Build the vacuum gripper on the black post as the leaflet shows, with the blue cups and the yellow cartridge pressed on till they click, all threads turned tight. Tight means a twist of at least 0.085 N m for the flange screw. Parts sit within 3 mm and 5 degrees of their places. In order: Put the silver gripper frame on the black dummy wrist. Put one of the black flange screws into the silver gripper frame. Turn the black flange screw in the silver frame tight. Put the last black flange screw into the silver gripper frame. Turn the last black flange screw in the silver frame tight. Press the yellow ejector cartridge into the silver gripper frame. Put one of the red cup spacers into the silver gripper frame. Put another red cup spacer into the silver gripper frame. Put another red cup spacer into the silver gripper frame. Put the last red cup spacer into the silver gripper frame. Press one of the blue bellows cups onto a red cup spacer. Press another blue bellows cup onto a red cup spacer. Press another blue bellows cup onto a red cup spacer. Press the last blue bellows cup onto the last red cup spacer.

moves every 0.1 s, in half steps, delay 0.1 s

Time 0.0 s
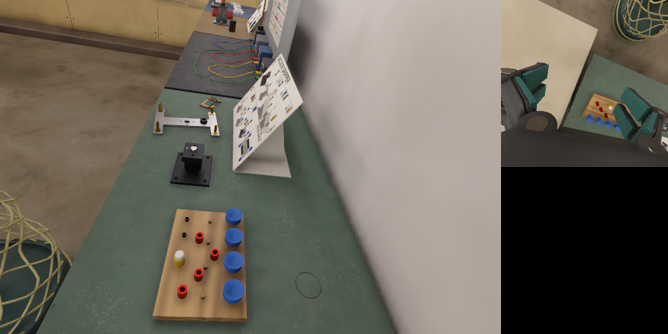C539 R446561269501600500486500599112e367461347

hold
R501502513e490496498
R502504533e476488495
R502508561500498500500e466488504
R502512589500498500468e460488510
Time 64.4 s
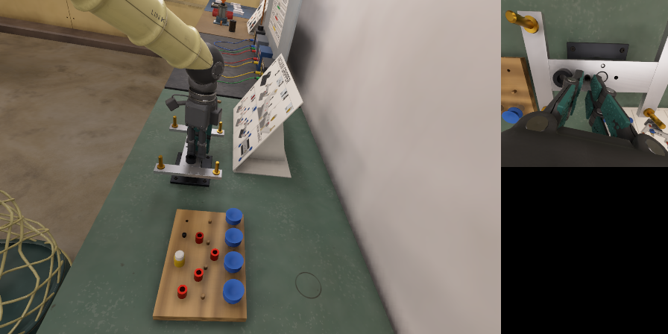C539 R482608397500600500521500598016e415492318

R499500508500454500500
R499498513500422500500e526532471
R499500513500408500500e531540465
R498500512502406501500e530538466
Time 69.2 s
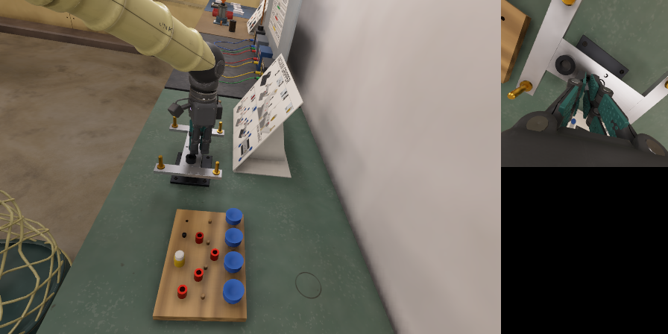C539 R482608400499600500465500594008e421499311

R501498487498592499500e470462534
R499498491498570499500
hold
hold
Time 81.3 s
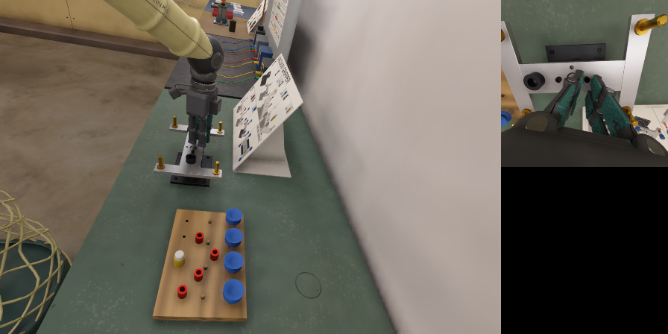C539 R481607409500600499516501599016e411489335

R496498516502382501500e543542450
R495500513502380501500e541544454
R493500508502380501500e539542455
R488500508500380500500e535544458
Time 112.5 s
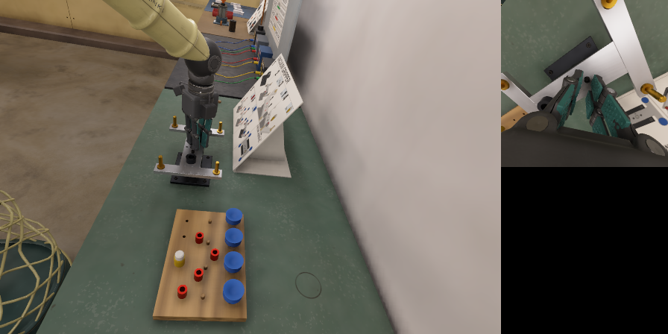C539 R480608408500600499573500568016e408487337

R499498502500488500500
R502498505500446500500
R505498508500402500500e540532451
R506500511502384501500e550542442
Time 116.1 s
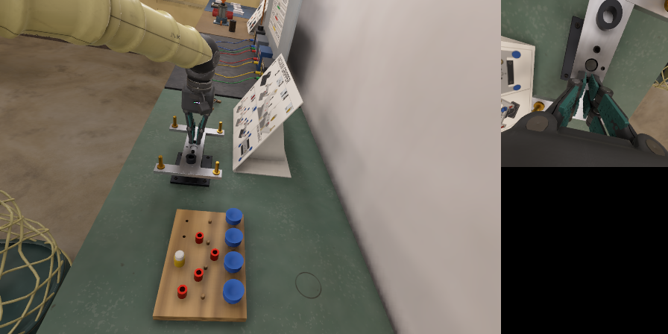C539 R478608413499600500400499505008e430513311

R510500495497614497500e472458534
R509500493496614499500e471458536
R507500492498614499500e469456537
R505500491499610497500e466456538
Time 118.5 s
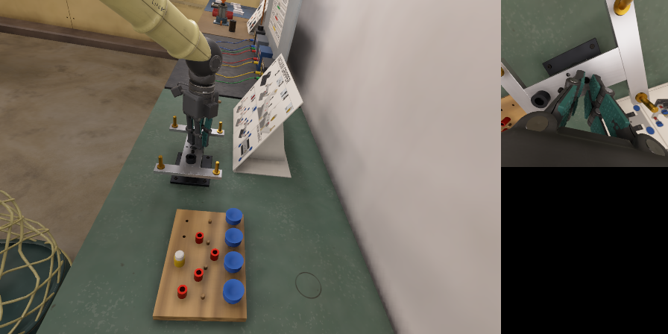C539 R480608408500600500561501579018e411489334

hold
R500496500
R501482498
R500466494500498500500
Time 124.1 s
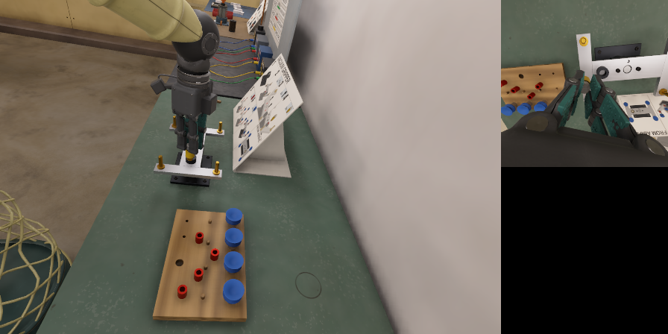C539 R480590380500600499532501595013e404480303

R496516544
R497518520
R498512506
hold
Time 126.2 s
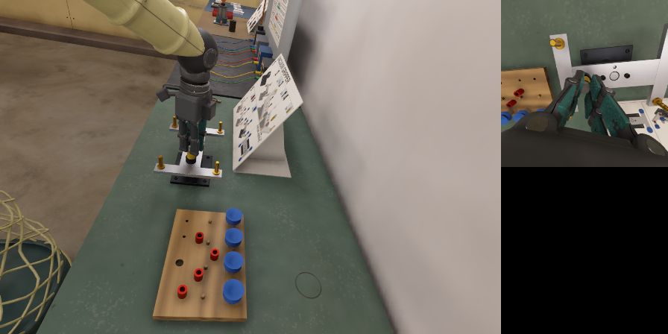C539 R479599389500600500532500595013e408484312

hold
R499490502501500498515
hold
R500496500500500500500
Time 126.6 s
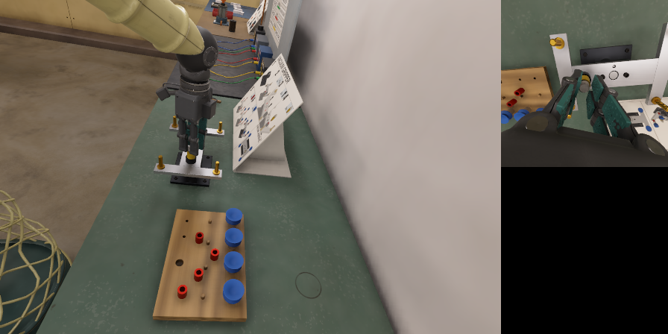C539 R479598389500600500532500595028e408484312

hold
R500496500
R498478499
R502464488
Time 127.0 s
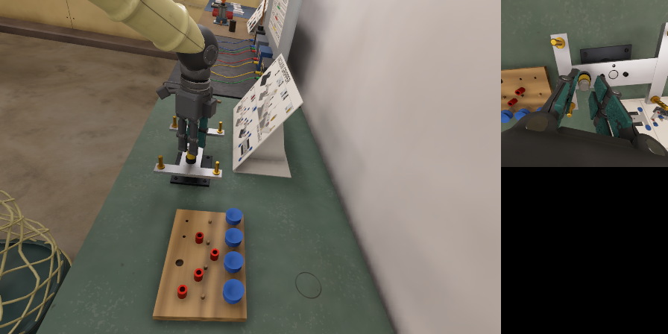C539 R479597389500600500532500595028e408484312

R509462465
R517472438500500500497e492496448
R525488418e497502435
R527502406e500508434
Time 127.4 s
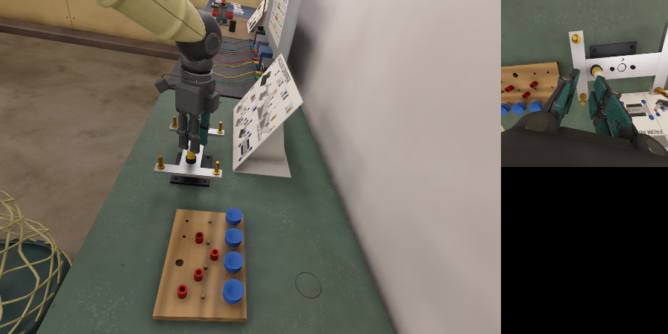C539 R482590379500600500532500595025e405481305

R528514404e502512439
R527526407e505516442
R526534409e507518447
R525542413e509522450
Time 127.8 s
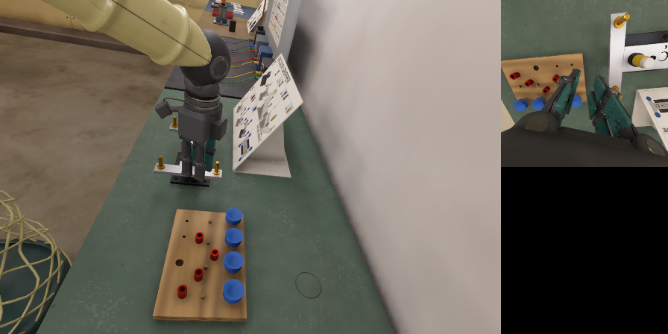C539 R488594359500600500532500595025e405484291

R523550417e511526455
R519556432e515526465
R514560447e517526477
R510552469e517522489
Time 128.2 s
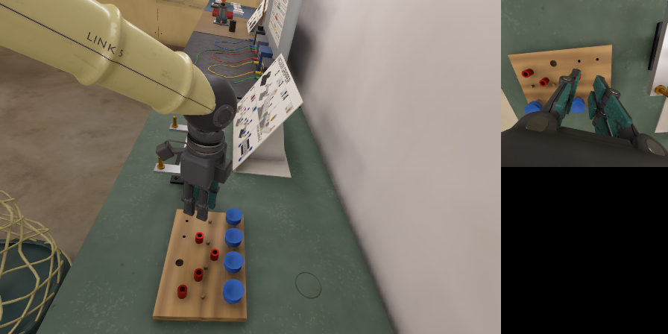C539 R492605342500600500532500595025e407489281

R503538486
R501520498
R500506500
hold
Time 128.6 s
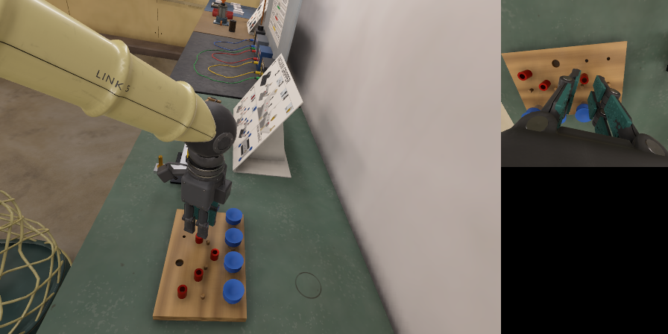C539 R493612339500600500532500595025e410493280

hold
hold
R499514502
R499528502
R500538500499500502500
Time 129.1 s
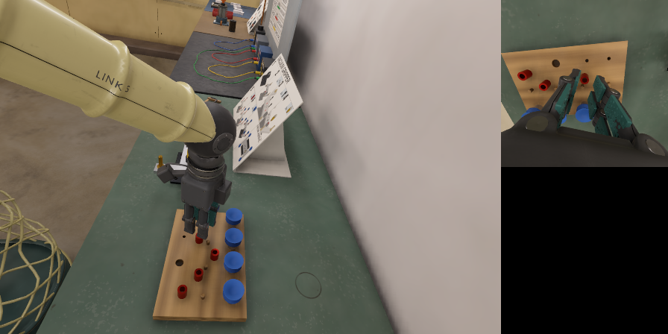C539 R493613339500600500532500595025e411493280

R500536500
R500528500
R500516500
hold
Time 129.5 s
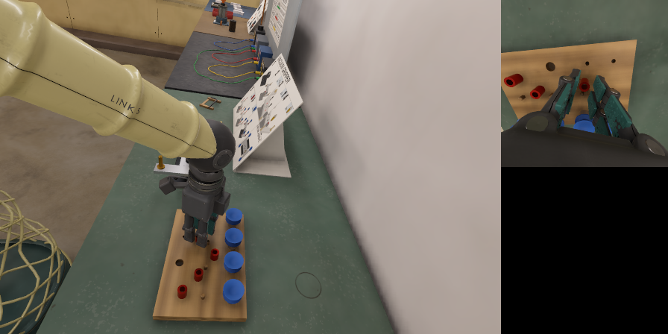C539 R493621339499600500532500595025e414496282

R497502501
R499500502500500500475
Re500504494
R500500500
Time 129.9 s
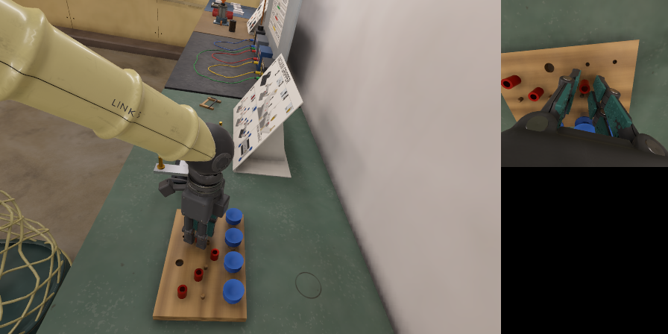C539 R493622339499600500532500595023e414496282

hold
hold
hold
R499478502
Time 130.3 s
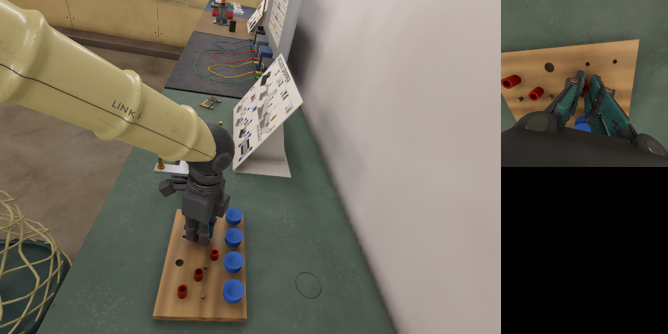C539 R493622339499600500532500595012e414497281

R498454506
R492426521
R486410535e469462508
R479410556e471462519
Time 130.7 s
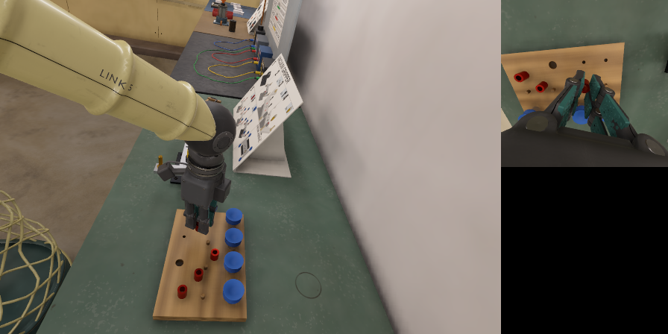C539 R492611342500600500532500595012e411493282

R472420573500500500500e475462533
R469434587e478466545
R464446593e484472552
R463456597e487476555
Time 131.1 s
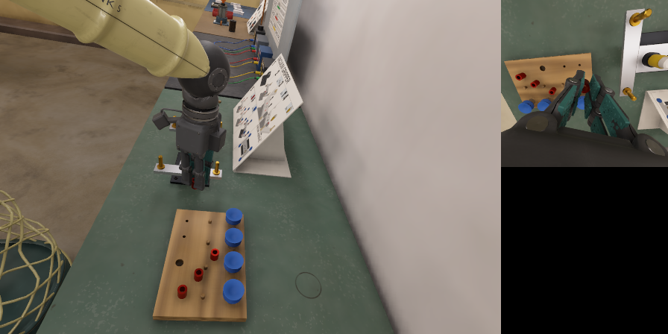C539 R486594358500600499532500595012e405484288

R462464599e490480558
R461474601e492484561
R460480605e493486564
R460486605e493488568
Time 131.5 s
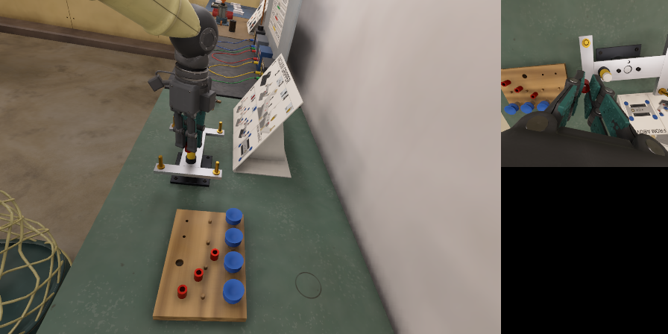C539 R478587379500600499532501595012e402480301

R457490606e494492571
R457496606e495496569
R458500604e496500571
R457506606e497504574
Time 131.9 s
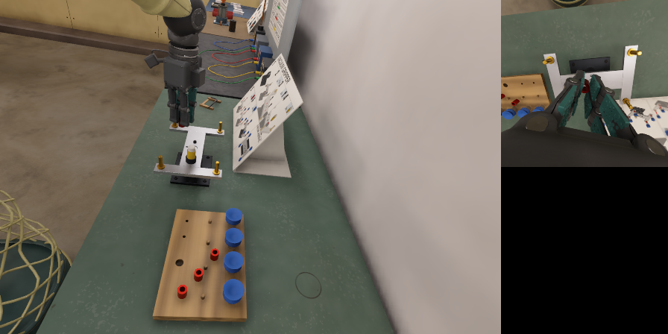C539 R469586402500600499532501595012e401478317

R458514604e497508576
R465522592e499512570
R471528575e501514558
R479530550
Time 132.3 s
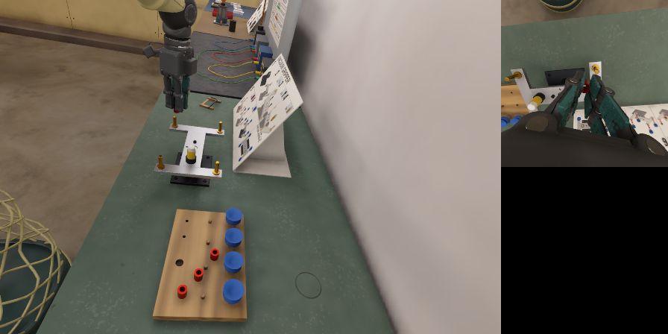C539 R461589423500600499532501595012e401479334

R488524525
R496514509
hold
R501500498
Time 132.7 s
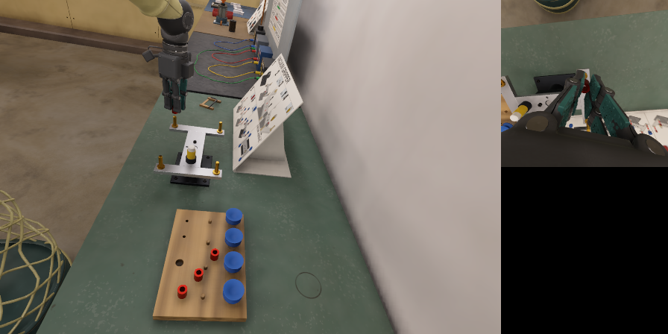C539 R459594429500600500532500595012e401481340

hold
hold
R499506497
R500514496
R500518496
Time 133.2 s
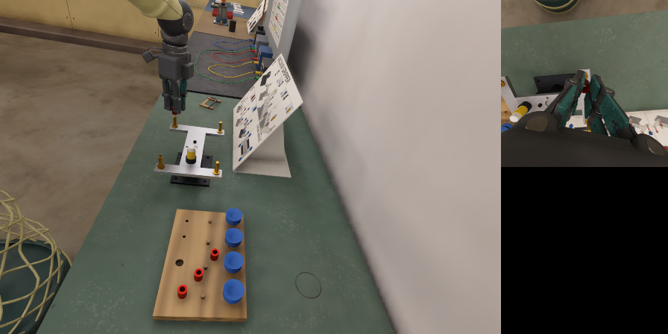C539 R459595428500600500532500595012e401481340

R499520497
R498528499
R500538500
R500534500e513514505
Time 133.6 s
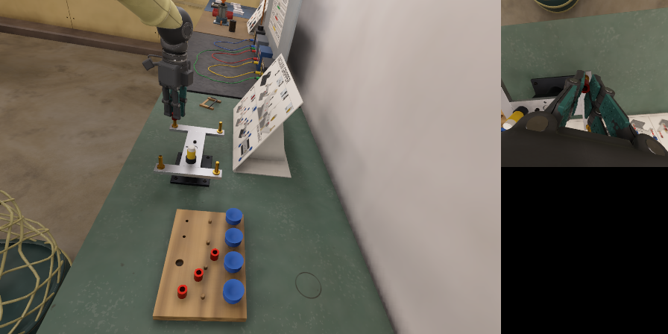C539 R459600428500600500532500595012e403483341

R498524499
R498512499
hold
R500500500500500500500
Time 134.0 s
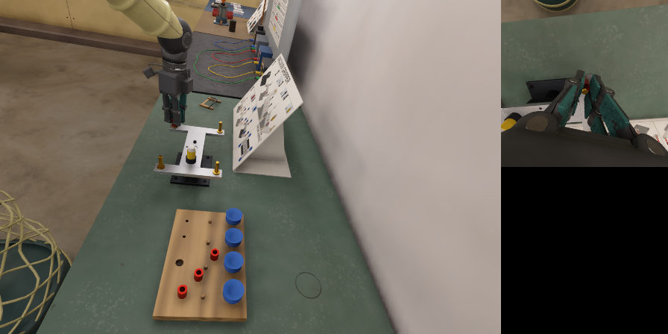C539 R459604428500600500532500595012e405485342

hold
R500500500500500500514
hold
hold
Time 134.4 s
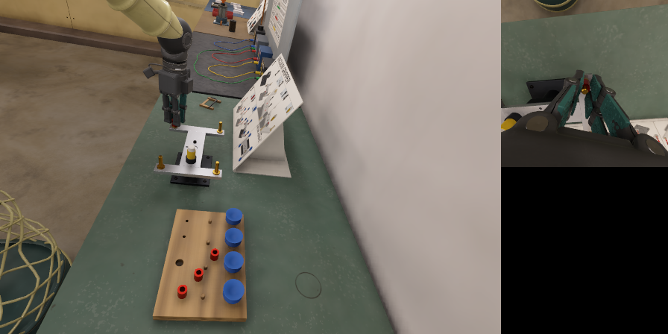C539 R459605428500600500532500595022e405485342

hold
R500496500
R500482500
R500464494
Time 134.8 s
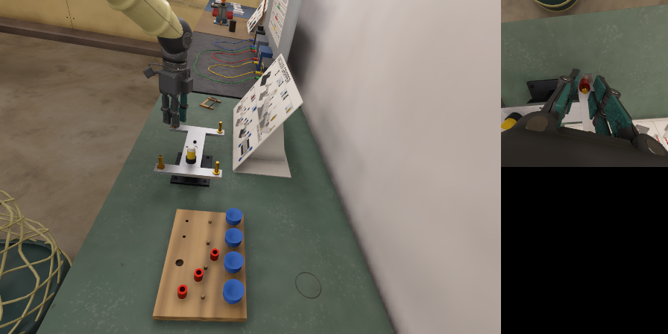C539 R459604428500600500532500595026e405485342

R507448471500504500500
R515440444500506500500
R523450417500506500500e488474425
R528468399500506500500e495480417
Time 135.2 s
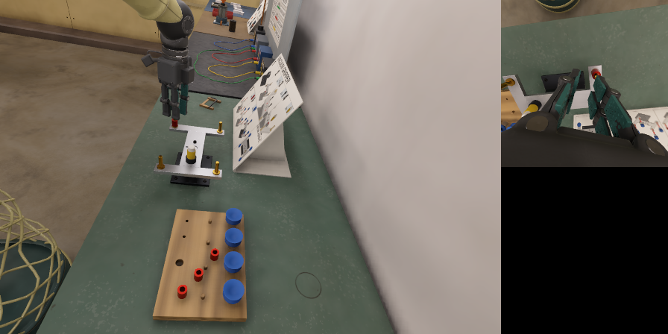C539 R461593419500600500535500594026e401480336

R530482394e495486419
R528490393500504500500e495490423
R528496393498504499500e496494426
R529498391497504501500e498496426
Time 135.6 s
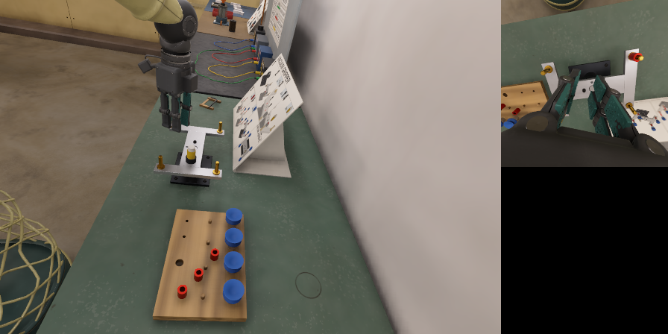C539 R467589396500600501538499592026e399476317

R530504394499504502500e497500428
R529508396500506500500e497504430
R527510395e496506432
R529510391498504499500e495508434
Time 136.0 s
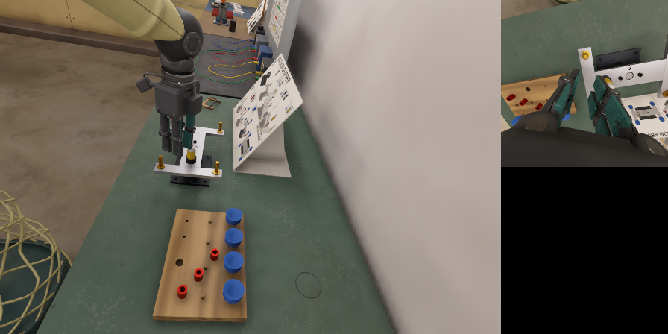C539 R473590373500600501541499591026e399476301

R528514393497504501500e496510437
R528518393498504499500e498514437
R527520395498504499500e498514439
R527522395498506499500e499518440
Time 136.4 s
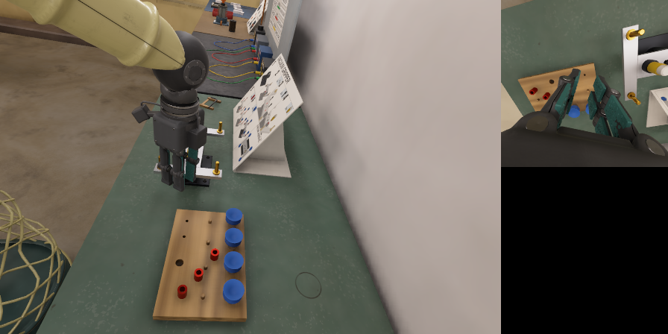C539 R479594350500600501544499590026e398479286

R529526396
R528530397498504499500
R526534399500506500500e503526448
R524540404500506500500e505530448
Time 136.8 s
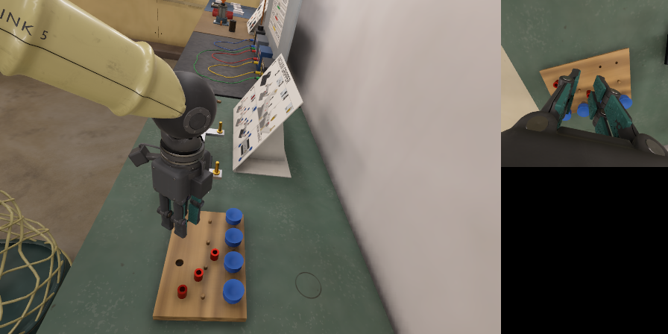C539 R485600327500600500547500588026e397483273

R522546414498504499500e509530459
R518548432498504499500e513526471
R511540461498504499500e512520485
R505530482498504499500
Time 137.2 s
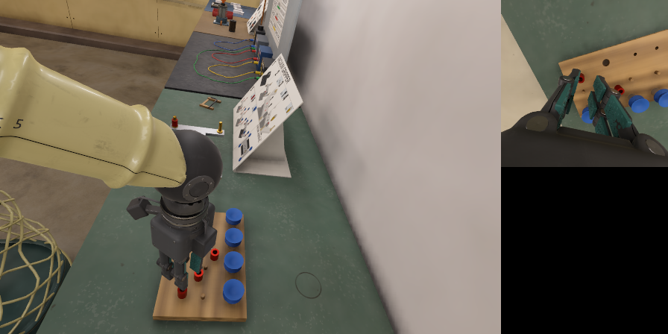C539 R490610310500600501550500586026e399490263

R501516496
hold
hold
hold
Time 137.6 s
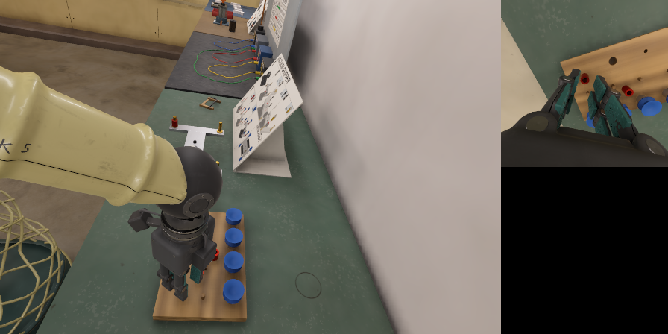C539 R490613308500600500551500586026e400491263

R500498500
hold
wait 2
R499512502
R501526503
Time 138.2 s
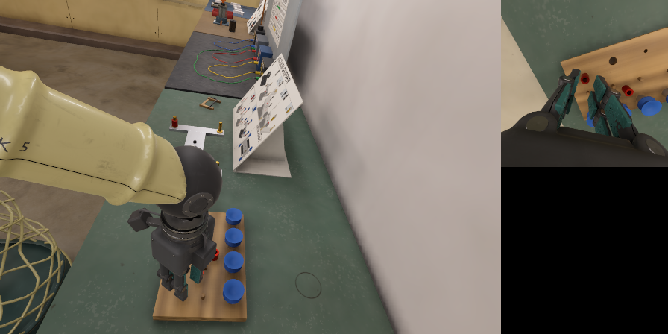C539 R490613308500600500551500586026e400491263

R501536503
R499536502
R497528501
R498516499
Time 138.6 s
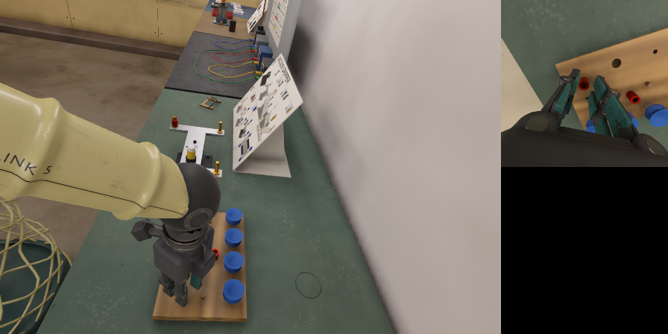C539 R490620309500600500551500586026e403494264

hold
R500502500
R499500502500500500474
hold
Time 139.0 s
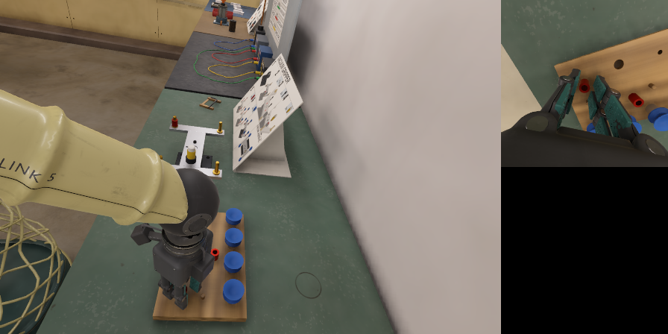C539 R490622309500600500551500586026e404494264

hold
hold
hold
hold
R500480504e494496493
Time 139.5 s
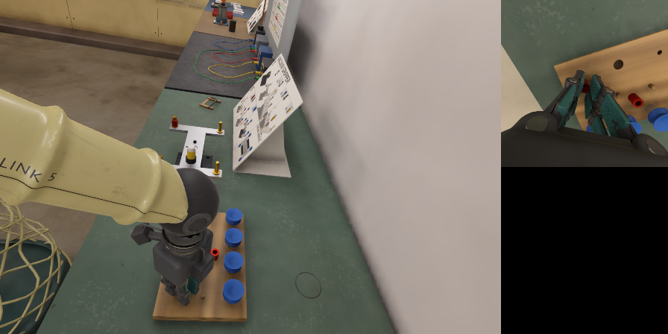C539 R490622309500600500551500586013e404494264

R499458513
R499438536
R502430563
R504434585e497474546
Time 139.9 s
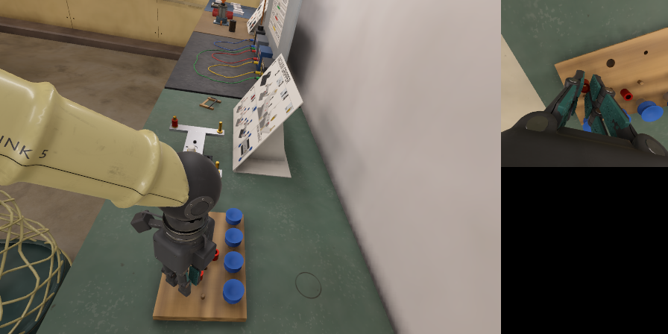C539 R490614312500600500551500586013e402491265

R503446593e504480551
R503454598e508482559
R504458602e509484561
R501462605e510488564
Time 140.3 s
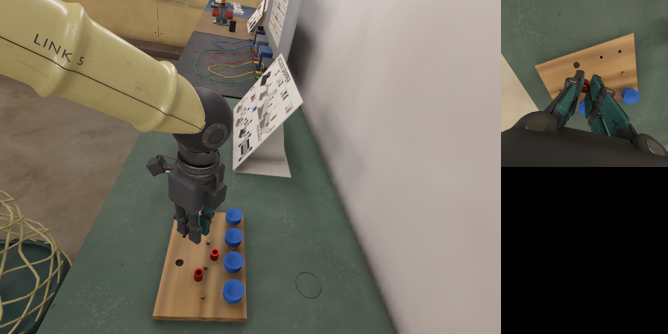C539 R491602331500600500551500586013e402486277

R502466606e511490566
R502470606e512494569
R502474608e512498569
R502476608e513500571
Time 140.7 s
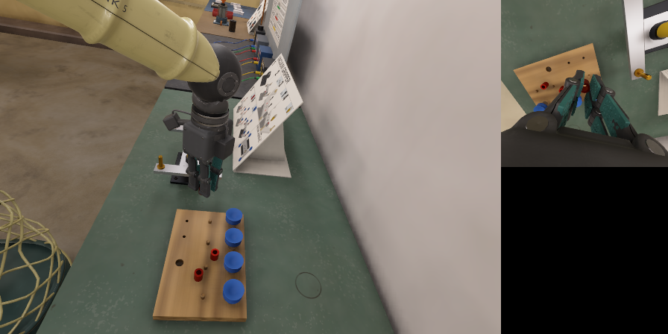C539 R492594354500600499551501586013e405484292

R502476608e513502571
R502480608e513506573
R502484608e512510575
R503484610e512512575
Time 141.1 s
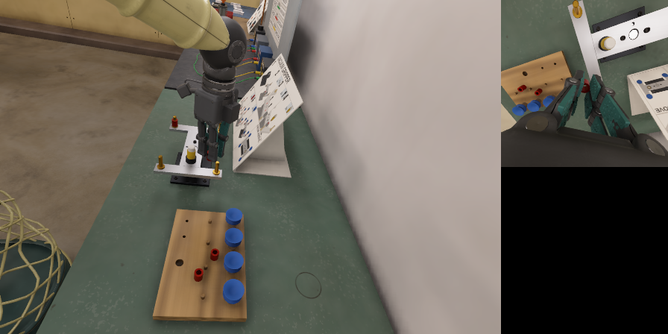C539 R493589377500600499551501586013e408484308

R503488610
R501492610
R501496610
R501500610e514530576
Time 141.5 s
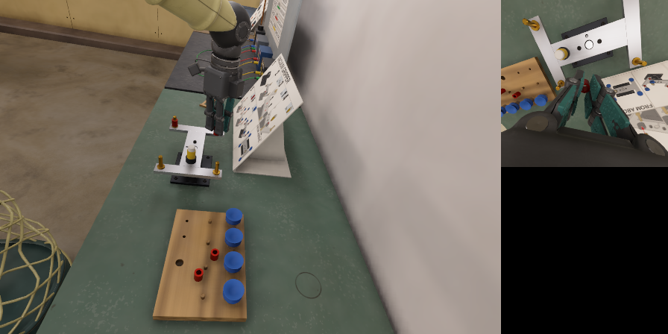C539 R493586401500600499551501586013e411487326

R504508607
R503520593
R500528577
R500528549
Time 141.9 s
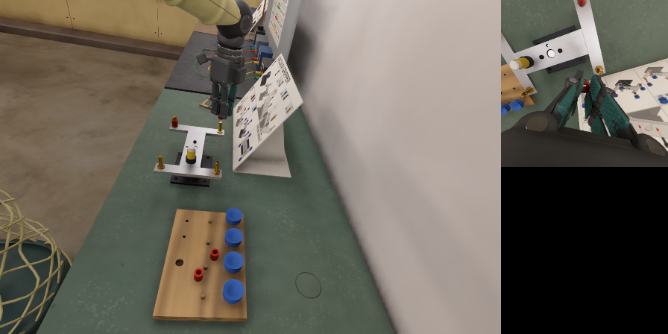C539 R494588423499600499551501586013e414495343

R500526522
R500516504
hold
hold
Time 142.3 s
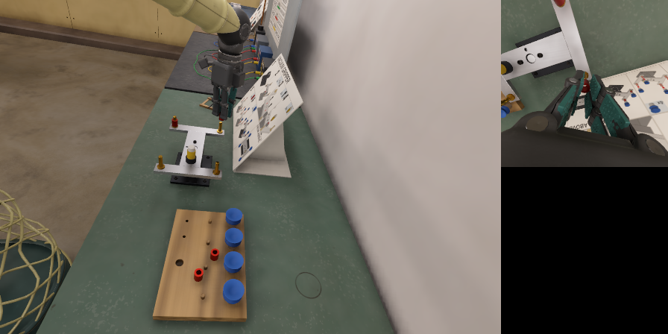C539 R495594430500600500551500586013e415499349

R498506499
R498514499
R498518499
R500520500e508510495
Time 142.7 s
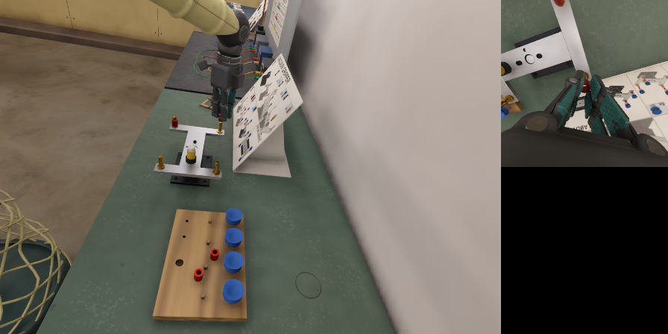C539 R494595430500600500551500586013e415499349

R500528500
R500534500
R499530502
R499522502
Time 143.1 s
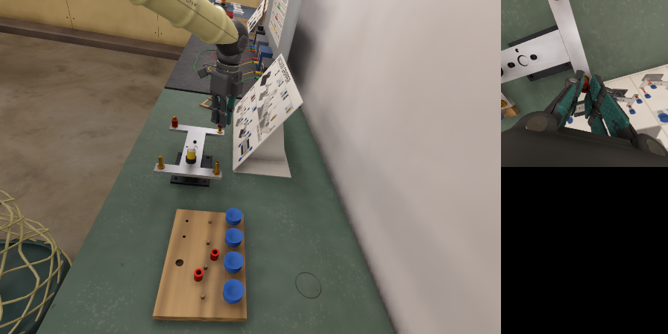C539 R494601430500600500551500586013e417502349

R498512499
hold
hold
hold
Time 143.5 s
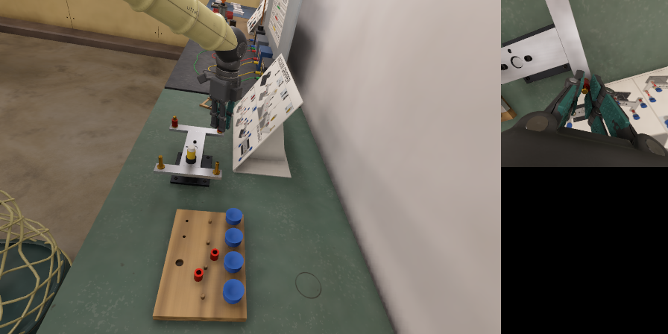C539 R494604430500600500551500586013e418503349

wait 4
R497502501500500500513
hold
hold
hold
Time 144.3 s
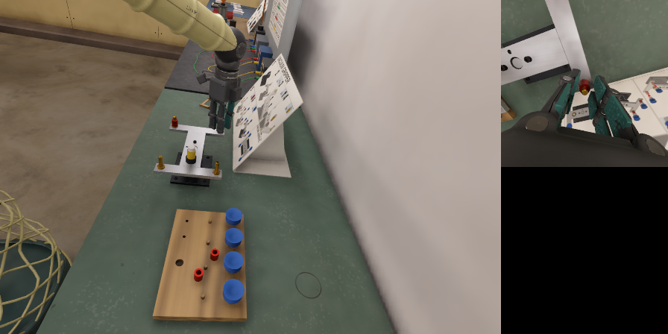C539 R494604430500600500551500586026e418503350

R500488500
R501472498
R502454484500498500500
R502442456500494500500
